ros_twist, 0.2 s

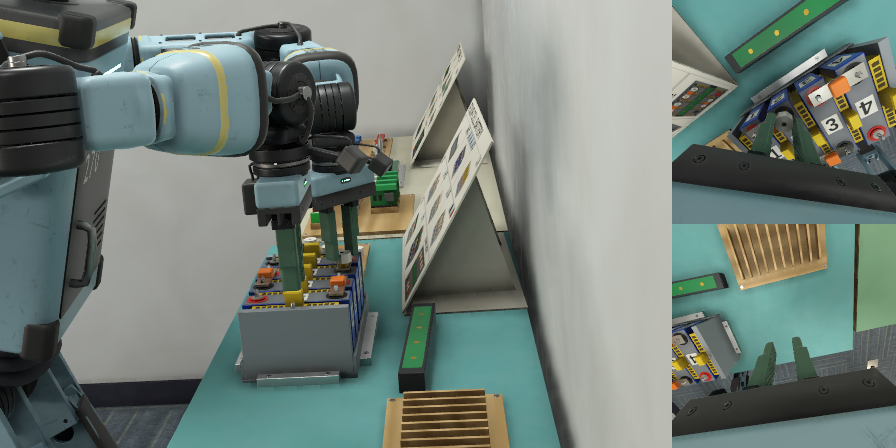R 376 -330 208, 0 -2 -100, -10 -99 2, 24. L 431 3 135, 0 0 -100, -79 -61 0, 25. Base. Camera 440 -1474 572, -1 97 -26, 100 -1 -9

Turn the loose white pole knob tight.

right_twist: {linear: {x: 0.000, y: 0.000, z: 0.000}, angular: {x: 0.00, y: 0.00, z: 0.00}}
right_gripper: {position: 0.024}
left_twist: {linear: {x: 0.000, y: 0.002, z: -0.001}, angular: {x: -0.03, y: 0.00, z: -0.46}}
left_gripper: {position: 0.040}
cmd_vel: {linear: {x: 0.000, y: 0.000}, angular: {z: 0.00}}
